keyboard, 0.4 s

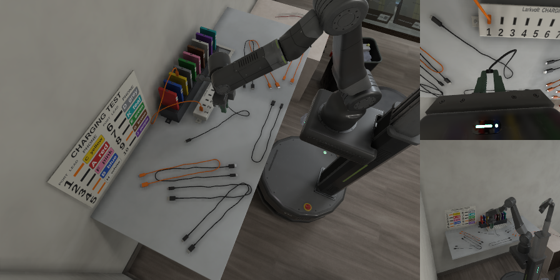R 61 878 597, 12 99 -4, 30 0 95, 15. Base. Camera 991, 0 89 46, 100 0 0

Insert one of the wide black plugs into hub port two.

> d6 f4 w22 q31 j14 x15
